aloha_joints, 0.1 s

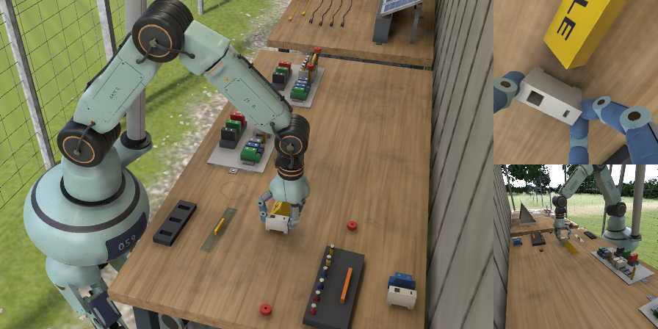R joints -22 22 104 -5 44 6, 430 179 38, 1 0 -100, 94 33 1, 35, tips 0 -59 146, 6 7 144, -5 7 144. Torso joints 228. Base. Camera 895 -664 935, -46 65 -60, 82 57 0
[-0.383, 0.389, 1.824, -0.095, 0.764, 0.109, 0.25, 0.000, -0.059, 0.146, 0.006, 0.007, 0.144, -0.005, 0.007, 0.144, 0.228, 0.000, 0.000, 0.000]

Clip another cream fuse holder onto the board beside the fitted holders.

[-0.385, 0.372, 1.817, -0.093, 0.787, 0.107, 0.14, 0.000, -0.031, 0.143, -0.011, -0.009, 0.130, 0.014, -0.008, 0.128, 0.228, 0.000, 0.000, 0.000]
